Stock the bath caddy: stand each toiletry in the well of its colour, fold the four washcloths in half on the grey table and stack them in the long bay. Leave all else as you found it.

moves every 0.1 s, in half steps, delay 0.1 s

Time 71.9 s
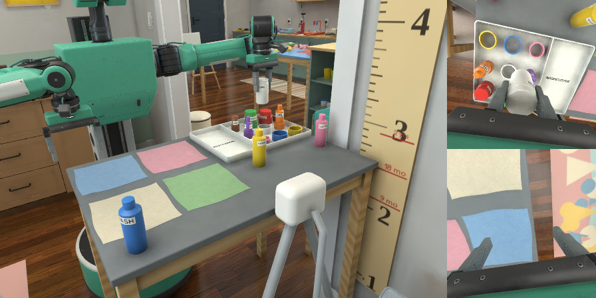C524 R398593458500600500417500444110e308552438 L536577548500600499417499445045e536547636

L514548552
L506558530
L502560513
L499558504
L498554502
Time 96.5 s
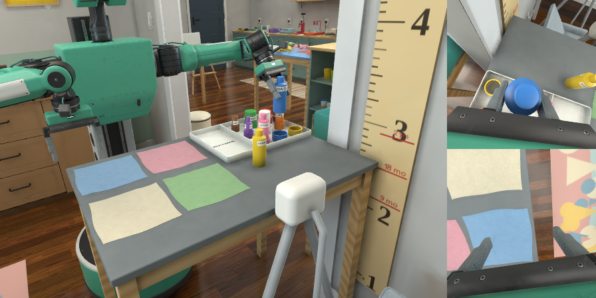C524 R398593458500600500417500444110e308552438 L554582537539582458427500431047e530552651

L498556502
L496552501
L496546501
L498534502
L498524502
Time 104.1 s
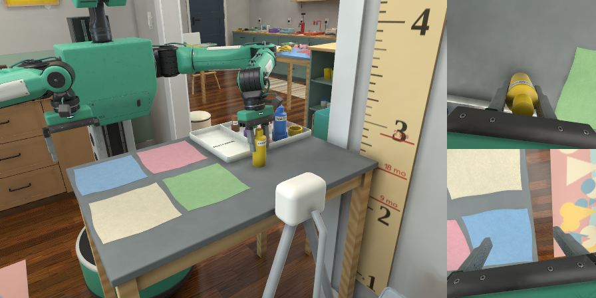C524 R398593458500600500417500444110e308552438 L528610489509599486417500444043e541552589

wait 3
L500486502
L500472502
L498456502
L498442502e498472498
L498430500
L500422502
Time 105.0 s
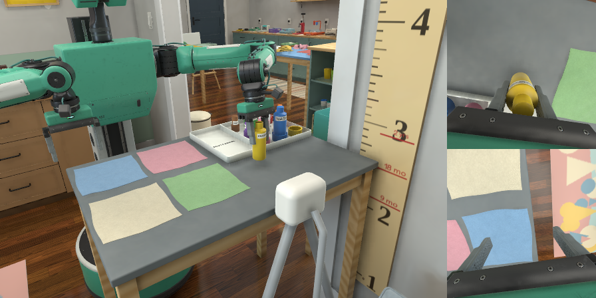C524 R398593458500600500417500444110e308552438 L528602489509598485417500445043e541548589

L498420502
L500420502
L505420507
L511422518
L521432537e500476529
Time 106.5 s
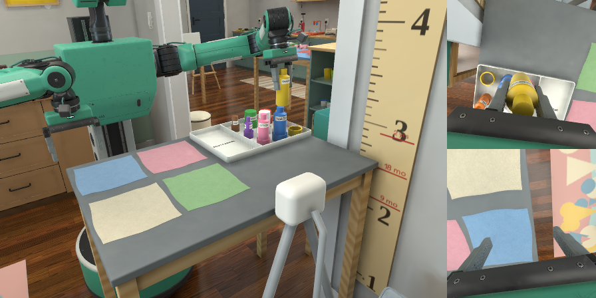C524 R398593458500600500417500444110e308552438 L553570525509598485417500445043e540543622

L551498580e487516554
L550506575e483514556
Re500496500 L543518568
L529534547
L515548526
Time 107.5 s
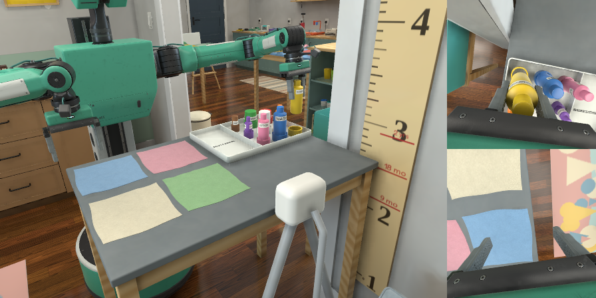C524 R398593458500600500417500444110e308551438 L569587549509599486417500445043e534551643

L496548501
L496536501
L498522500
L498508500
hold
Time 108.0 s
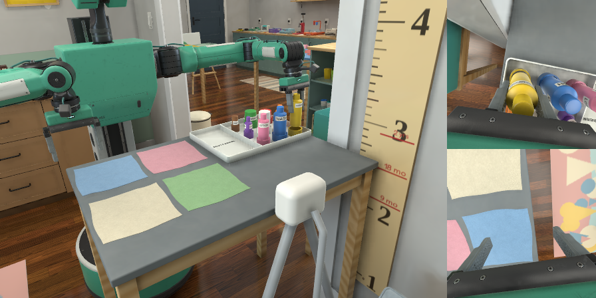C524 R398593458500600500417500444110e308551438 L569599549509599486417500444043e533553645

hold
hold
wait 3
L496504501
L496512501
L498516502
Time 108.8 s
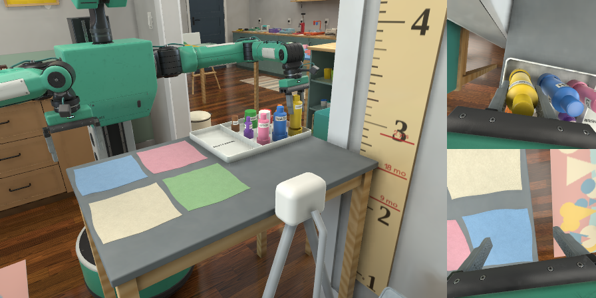C524 R398593458500600500417500444110e308551438 L568601549509599486417500445043e533553645

L498518502
L498518502
L498518500
L498516500
L498514502
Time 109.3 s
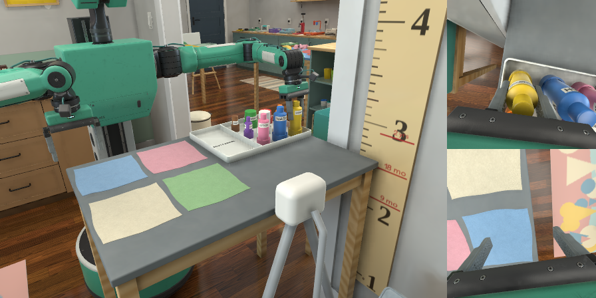C524 R398593458500600500417500444110e308551438 L568606549509599486417500445043e533554645

L498506502
hold
hold
L498496502500500498514
hold
hold
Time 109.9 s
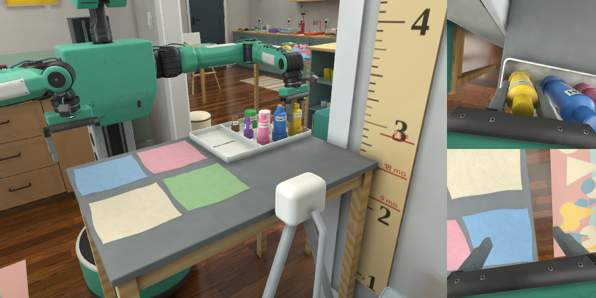C524 R398593458500600500417500444110e308551438 L568608549510598486417500445057e533554645

L498498500
hold
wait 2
L498486502
L498474502
L498460502
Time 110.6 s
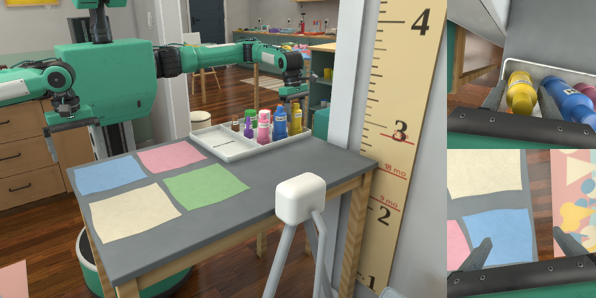C524 R398593458500600500417500444110e308551438 L568606549510598486417500445057e533554645

L498448502
L498438500
L496434499
L496438499
L498446500
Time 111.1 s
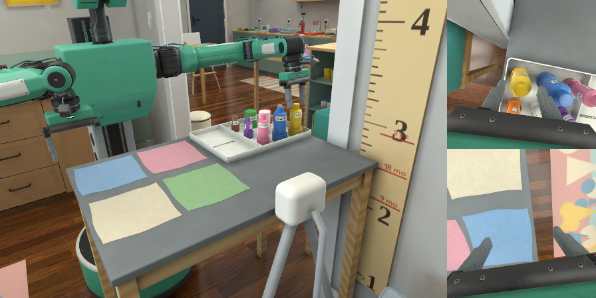C524 R398593458500600500417500444110e308551438 L568592549510598486417500444057e533552644

L498460500
L498474502
L498484502
hold
hold
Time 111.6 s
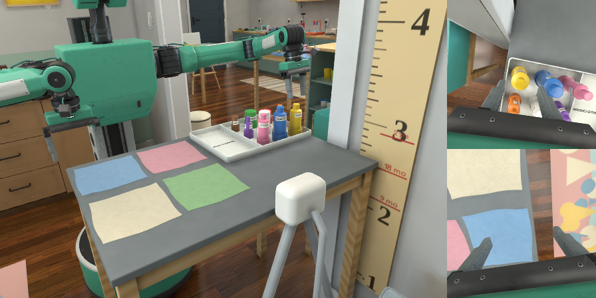C524 R398593458500600500417500444110e308551438 L568584549510598486417500445057e534551643

hold
hold
hold
L498500502
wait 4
R501500506502500498500
R505500517507502497500
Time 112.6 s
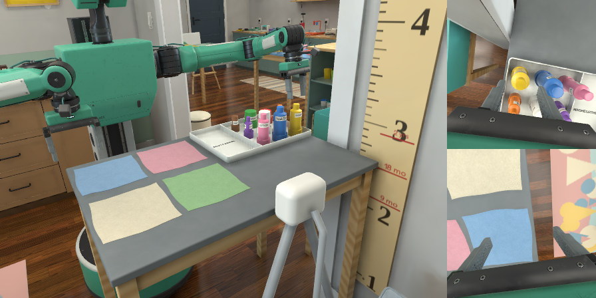C524 R398593459501600500417501444110e308552438 L568585549510598486417500445057e534551643

R511502529513504497500
R516502540518506493500e509500498
R522500551524508493500e513500497
R524496564530512494500e513500497 Le503498496
R528494575536516493500e517504495 L498498500
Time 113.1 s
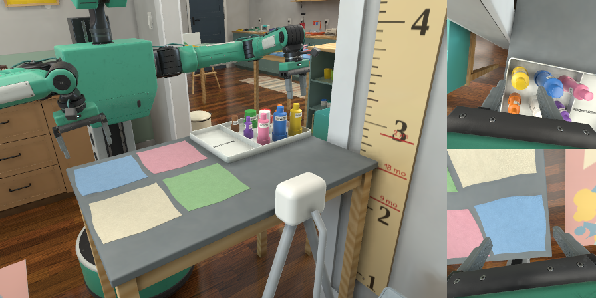C524 R403594469505599516414513450110e310552437 L568585549510598486417500445057e534551643

R532488586540518494500e517504495 Le498490498
R534480595548520495500e522504494 Le498494498
R535472599553524499500e522508494 Le501500496
R539456602558530504500e524506495 Le505508495
R540446604564532509500e526506493 Le503510495
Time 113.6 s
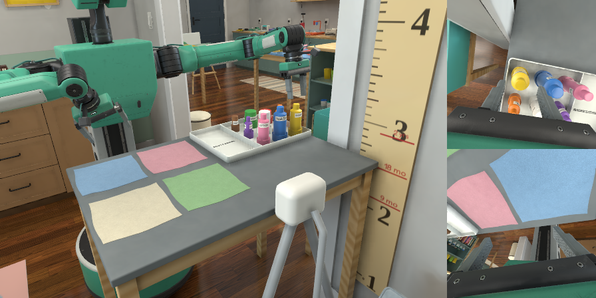C524 R412589493515584553408531477110e315553436 L569585549510598486417500445057e534550643

R543436601569536514500e527508495 Le503508496
R546424593573538521500e530512494
R550414584576542530500e530512494 Le501498496
R555410570578544536500e532512494
R563412554583544545500e532512494
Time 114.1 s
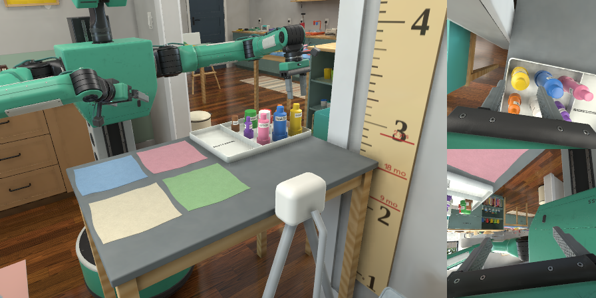C524 R427568519530536588405504530110e325554434 L569585549510598486417500444057e534551643

R571414533585544554500e536514495 Le503502496
R581422514584544560500e537516497 Le501500496
R590438498584546568500e538516495
R598458481583548574500e541514498 Le498494500
R601480467581550576500e539510498
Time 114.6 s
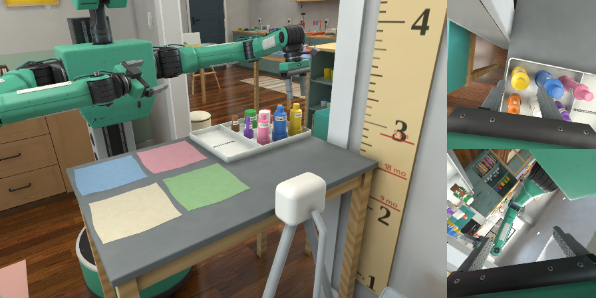C524 R447551523555497583437433539110e333556433 L569585549510598486417500445057e534552643

R596504458575550574500
R589530455566548575500
R577544452559548573500
R561560453553548572500e538502502
R541572459547548571500e540506504
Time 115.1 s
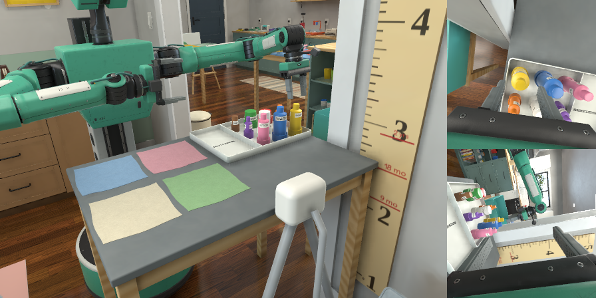C524 R471556512587505549508400496110e345557433 L569585549510598486417500445057e534551643

R523582466541546572500e540502504
R508588473537544571500e540494504
R489588482533542568500e540492506
R474586489527540567500e541496508
R458580494521538566500e539494508
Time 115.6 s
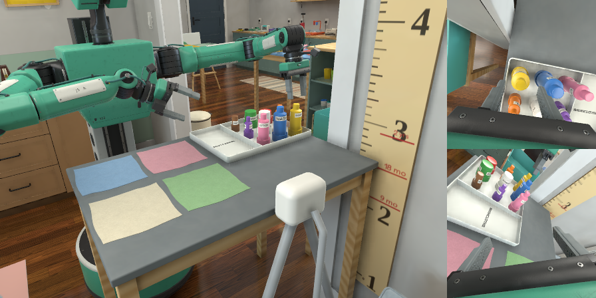C524 R473581504581555520556436447110e357557435 L569585549510598486417500445057e534551643

R447574499516534564500e539494508
R440564502512532560500e533498507
R434552505509528557500e533498509
R429542506505524554500e531496508
R431532506500522549500e531500508
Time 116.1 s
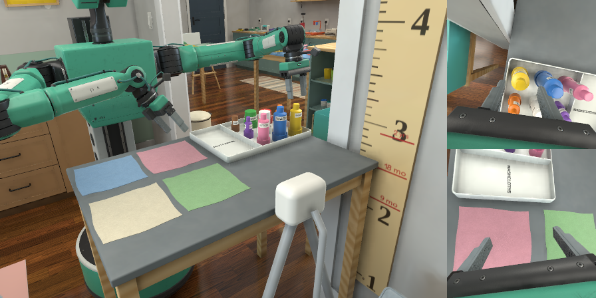C524 R459597505549586510562474426110e363556436 L569585549510598486417500445057e534551643

R434522505499520545500e527496508
R438516504498516540500e523494507
R442510503497512536500e521496506
R451504502496510530500e517498506
R457502501495508525500e517500506
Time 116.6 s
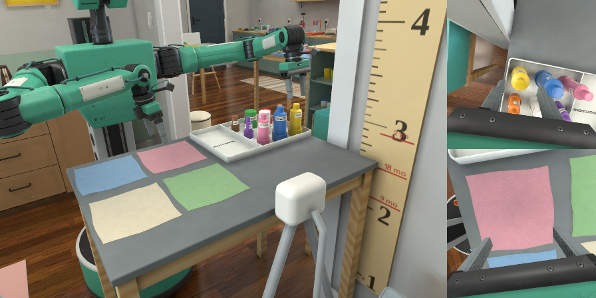C524 R443602506515599504555495416110e369556438 L569585549510598486417500445057e534551643

R465500501496506520500e513500505
R475498501497504516500e513500505
R482496500498502510500e507500504
R487498502497502505500e506500501
hold
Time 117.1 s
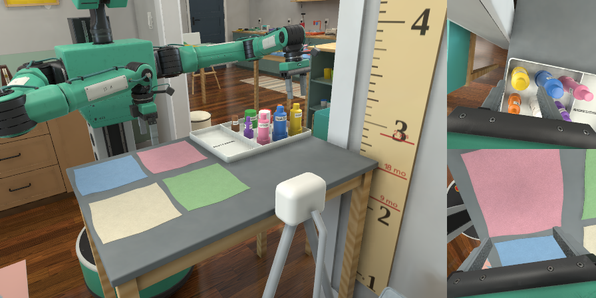C524 R436603506500600500551500414110e372555439 L569585549510598486417500445057e534551643

R498498500500500500500
R500498500
hold
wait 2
R494498501
hold
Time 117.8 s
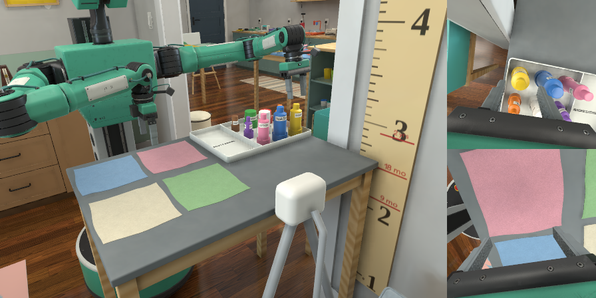C524 R436603506500600500551500414110e372555439 L569585549510598486417500445057e534551643

hold
hold
R498498500 L488496500500504500500
L476496497500508500497
L465496493502514500500
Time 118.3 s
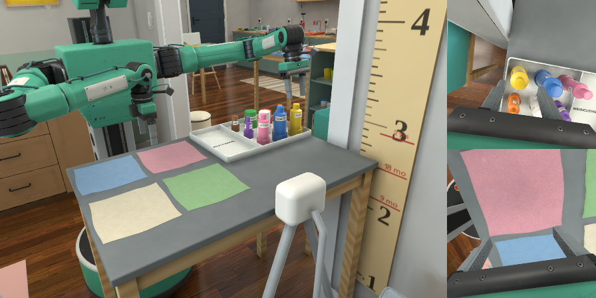C524 R436603506500600500551500414110e372555439 L567585548510599486416500446057e534551643

L453496490502520500500
L440496486502524500500
L427496485504528501497
L420496482504532501500
L416496481504536501500e505490487
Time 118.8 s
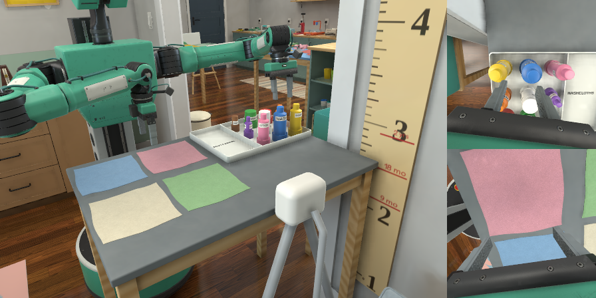C524 R436603506500600500551500414110e372555439 L553584545506599487406501465051e534551642

L412496482504536503500
L412494482504536503496
L414498482504536501500
L416498481504534501500
L416500481504534501500
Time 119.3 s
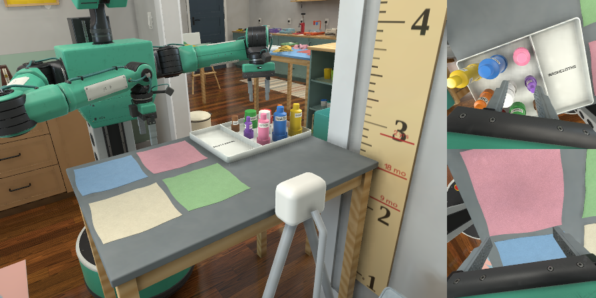C524 R436603506500600500551500414110e372555439 L530584540502599489400501498047e536549638

L418504481504534501500
L420510482504534501500
L422512480504534501497e513488458
L426516481502534498500
L428518481502534498500
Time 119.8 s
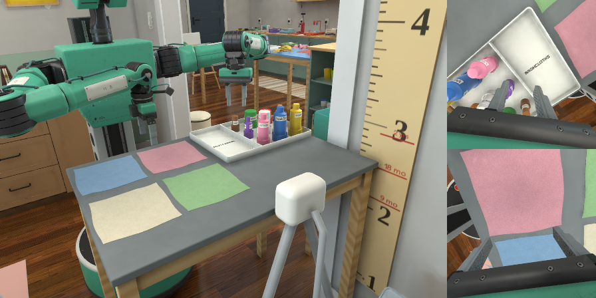C524 R436602506500600500551500414110e372555439 L509587535498600492404501529044e539547627

L428522483504532499500
L428524481502532498500
L430524482502532498500
R498500502500500500490 L430524482502532498500e505492434
R498508500 L430524482502532498500e502492429
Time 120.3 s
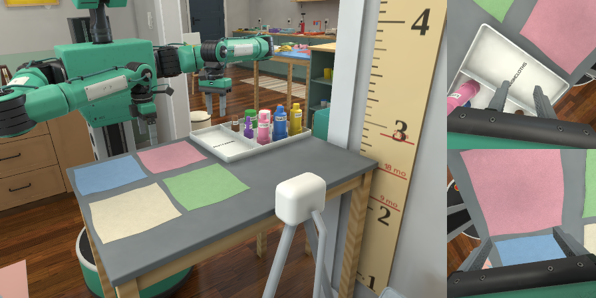C524 R436603506500600500551500414110e372555439 L491593530498600496418501557044e541546612

R496518499500500500486 L430524482502532498500
R496524499 L432526482502532498500
R498524500500500498488 L433526480502532498500
R498526500 L434532483502530498500
R496526497500498500488 L442538484502528498500
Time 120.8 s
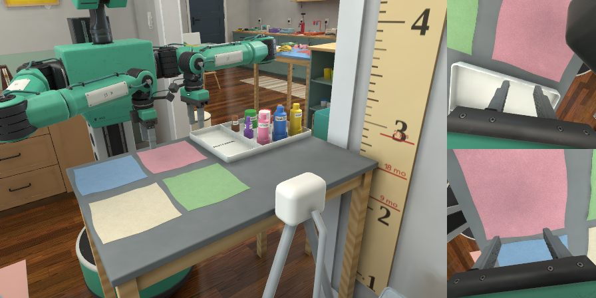C524 R436608505500600500551500414076e372558439 L473601525499600499438501579044e541546591

R496526497 L459546490502520498500
R498526500500500500488 L476550495500510500500
R498526500 L490550500
R498526500500500500491 L496548501
R498524500 L498542500500500500500e501520496
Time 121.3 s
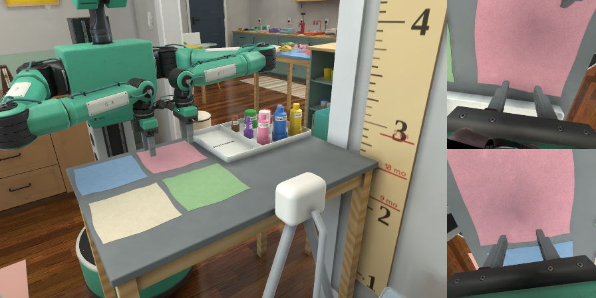C524 R436616505500600500551500414043e371563439 L466614523500600500448500586044e539552579

R498522500 L498536500e499512494
R498518500 L498524502e500510498
R498514500 L498516502
R498510500 L500508502
R498510502 L500508502
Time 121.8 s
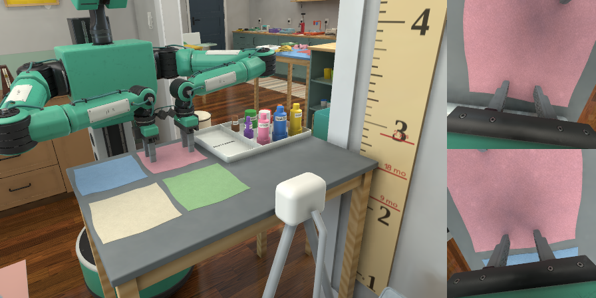C524 R436621504500600500551501414043e370567439 L466622522500600500448500586044e539556578

R498510502 L498510502
R498508502 L498508500
R498504502 L498504500
R498504502500500500497 L498502500500500500497
hold
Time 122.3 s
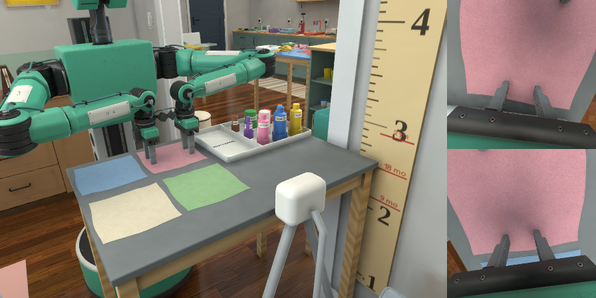C524 R436623504500600500551500414043e370568439 L466623523500600500448500586044e539557578

hold
hold
hold
R498502502500500500495 L498502502500500500494
hold
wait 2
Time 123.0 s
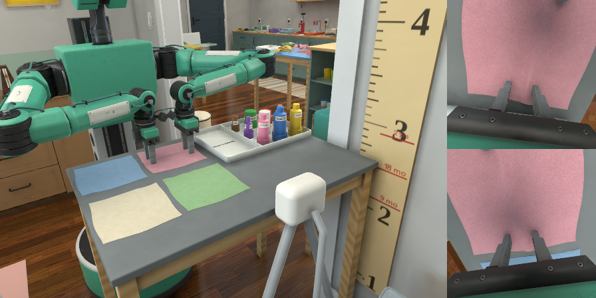C524 R436623504500600500551500414036e370568439 L466623522500600500448500586036e539557578

R498504502500500500495 L498502502500500500495
hold
hold
hold
R498502502502500500494 L498502500500500500494
hold
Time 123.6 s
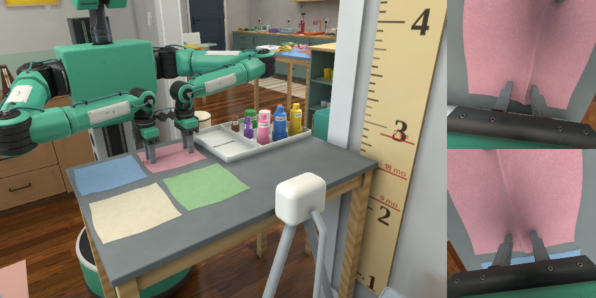C524 R436623504500600500551500414032e370568439 L466623523500600500448500586032e539557578

hold
hold
R498504502500498500494 L498502502500500500494
hold
R498502502500500500500
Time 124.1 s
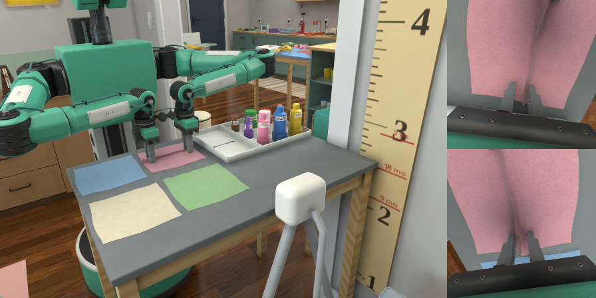C524 R436623504500600500552500414021e370568439 L466623522500600500448500586021e539557578

hold
R498504502500500500495 L500502502500500500495
hold
hold
hold
R498502502500500500494 L498502502500500500494
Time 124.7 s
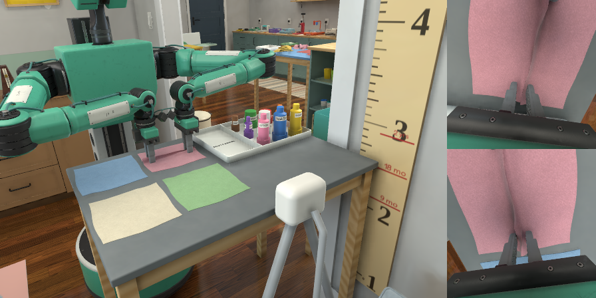C524 R436623504500600500552500414017e370568439 L466623522500600500449500586017e539557578

hold
hold
hold
R498504502500500500494 L498502500500500500494
R498504502500500500494 L498502500500500500494
hold
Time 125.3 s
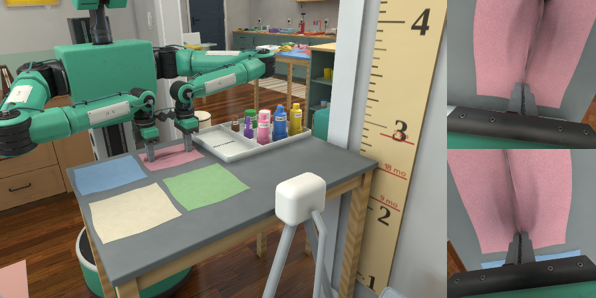C524 R436623504500600500552500414003e370568439 L466623522500600500449500586003e539557578

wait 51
R498494502 L500492502
R498484502 L500482502
R498474502 L498474502
R498470502 L498470502
R498470500 L498470502
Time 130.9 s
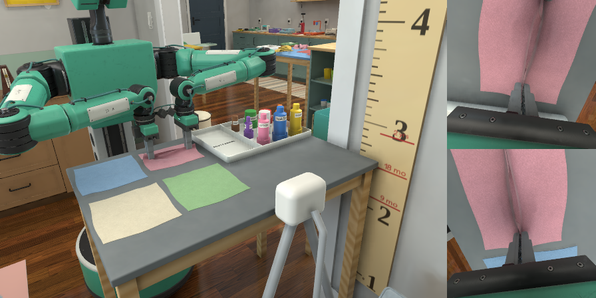C524 R436619505500600500551500414003e370566439 L466620523500600500449500586003e539556579

R496470501 L498470502
R495470503 L495470503
R495470505 L495470505
R494470507 L494470507
R494468507 L494468507
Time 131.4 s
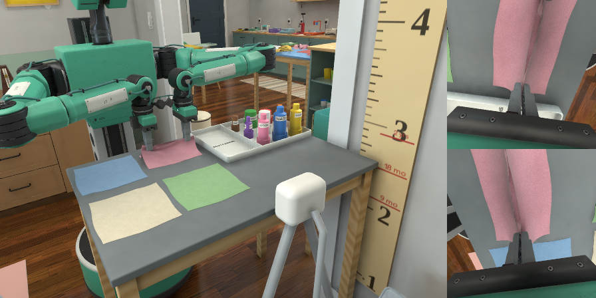C524 R435611505500600500552500414003e371562439 L465612523500600500449500586003e539552579

R494468509 L494468509
R492470509 L492468511
R492470511 L492468511
R492470511 L492470511
R492472509 L494474509e498478502
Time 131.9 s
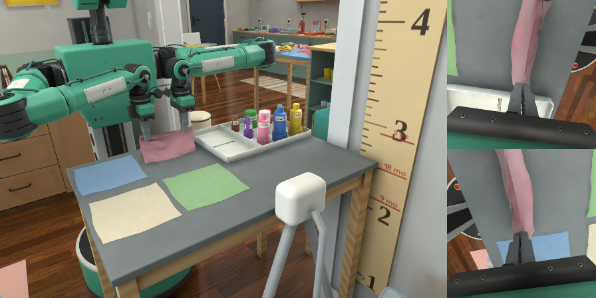C524 R434603507500600500552500414003e372557439 L464604526500600500449500586003e539547580

R494476507 L494478509e501482504
L495486505
hold
hold
R498498502
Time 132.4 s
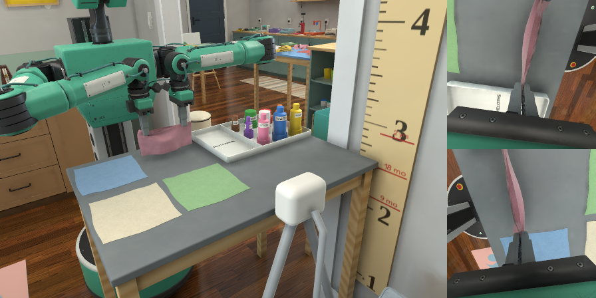C524 R433600509500600500552500414003e373554439 L463600527500600500449500586003e539544580

hold
hold
hold
hold
hold
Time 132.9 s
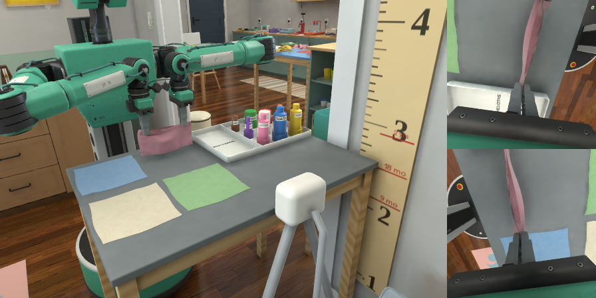C524 R433599509500600500552500414003e373554439 L463600527500600500449500586003e539544580

hold
hold
hold
hold
hold
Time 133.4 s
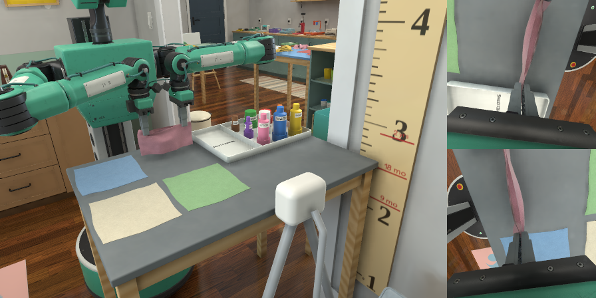C524 R433599509500600500552500414003e373554439 L463600527500600500449500586003e539544580

hold
hold
hold
hold
hold
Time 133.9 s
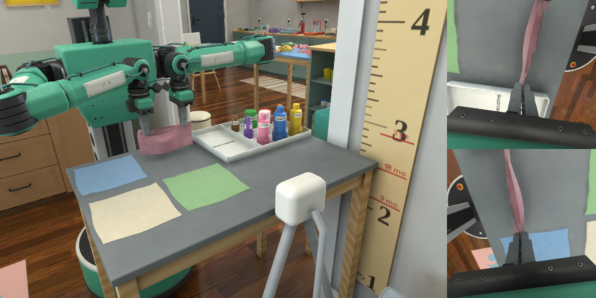C524 R433600509500600500552500414003e373554439 L463600527500600500449500586003e539544580

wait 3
R498500500
R501506494504500503500 L501504496504500501500
R504512489505500503500 L504512489505500503500
R505514485505500503500 L507516485505500503500
R508514483507500504500 L509514484507500504500
R508514483509500506500 L509512484509500506500
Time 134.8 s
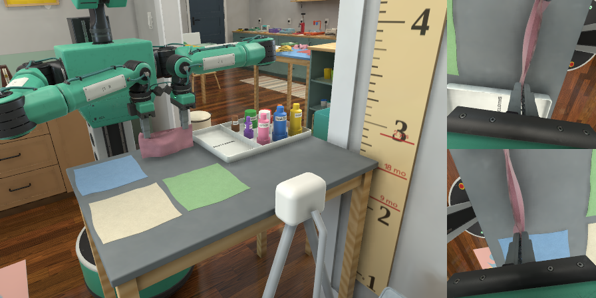C524 R435602506498600504552504414003e371558438 L465603524498600504449496586003e539546579

R508512481509500506500 L510510482509500506500
R510510482509500506500 L510510482509500506500
R510508482509500506500 L510510482509500504500
R510508482509500506500 L510510482509500504500
R508510481509500504500 L510510482509500506500
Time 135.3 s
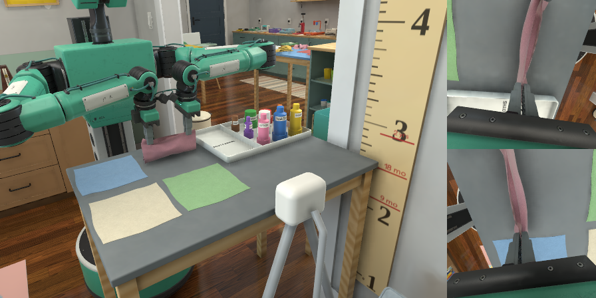C524 R438605501493599512551514415003e369561438 L468606520493599512449486585003e539549577

R508512481509500504500 L510510482509500506500
R510512482509500506500 L509512484509500506500
R509514484511500506500 L509514484509500504500
R509516486511500506500 L509514484509500504500
R508516483509500506500e502512502 L508516483511500506500
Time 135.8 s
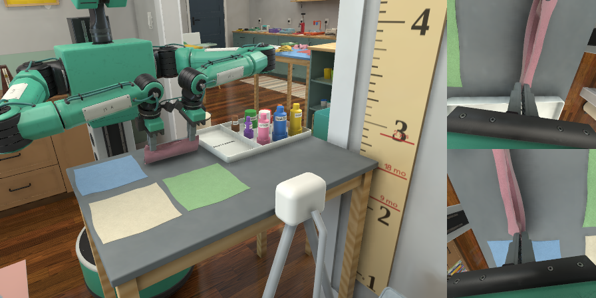C524 R441609496487597521550525417003e368565438 L471609515487597521450476583003e538552574

R508516483509500506500e504510503 L508516483511500506500
R508516483509500506500e504512503 L509516484509500506500
R507516485509500506500 L509516486509500506500
R507516485509500506500 L509516486509500504500
R508518483509500504500 L509516484509500504500
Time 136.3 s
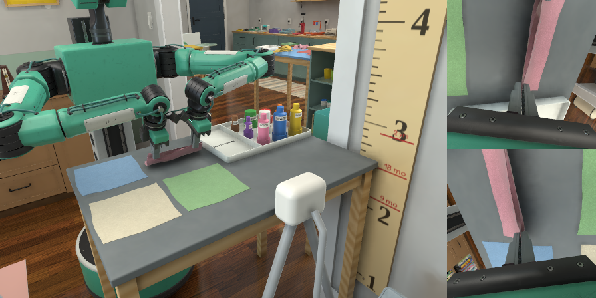C524 R444614491481593531548536420003e368570439 L474614510481593531452464580003e536556569

R508518483509500504500 L508516483509500506500
R508516483509500506500 L507516485509500506500
R509516486509500506500 L509516486509500504500e492508480
R509516486509500506500 L509516484509500504500e490508478
R507514487509500506500 L507514485509500504500e490508478
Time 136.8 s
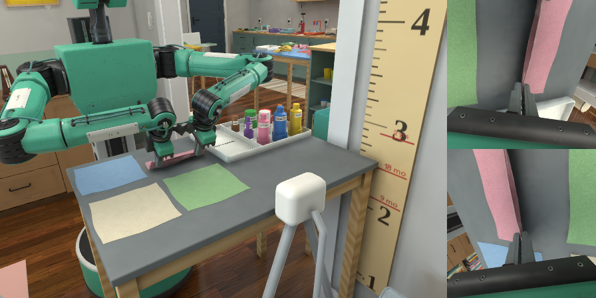C524 R446619487476589539546546424003e370574440 L476619505476589539454454576003e534559564

R504510489507500504500 L506512489507500504500
hold
R500498498
R498498502
hold
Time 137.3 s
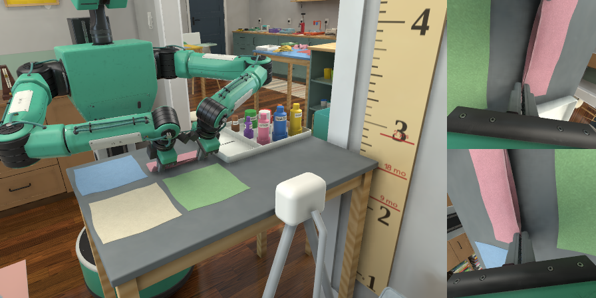C524 R448621485474587543545550426003e371576440 L478621503474587543455450574003e533560562

R498500500500500500510 L500498500500500500510
R498498500
R500494500500500500516 L498494498500500500511
R501492496 L501494496
R504496491 L504496493
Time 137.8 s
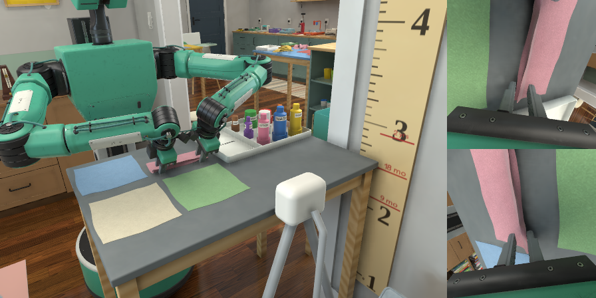C524 R447620485474587543545550426024e371575440 L478621503474587543455450574024e533560562

R504496493 L502496492
R503496496 L501494496
L500496498
hold
hold
